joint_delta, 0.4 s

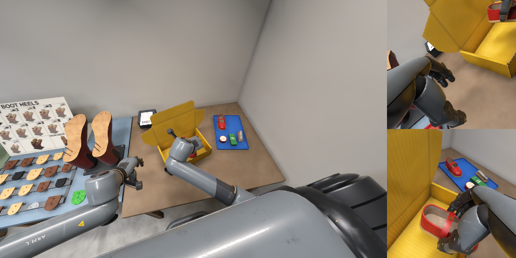R joints 1 11 -45 111 -28 -100 121, 467 -103 120, 32 22 -92, 29 -95 -13, 49, tips 17 10 124, 26 77 125, 6 75 124, -15 75 121. L joints 23 77 -74 141 1 -59 82, 391 155 138, 0 1 -100, -98 21 0, 62, tips 17 -8 123, 27 -86 124, 6 -86 125, -16 -87 121. Torso joints 746. Base. Head -17 52. Camera 123 -22 714, 59 -18 -78, -30 -95 0

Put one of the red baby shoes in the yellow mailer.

R566415458366490502557485t501517498i499491499m500495499r500497499 L501498500500501498499500t500500500i500500500m500500500r500500500 B500500500 E501500
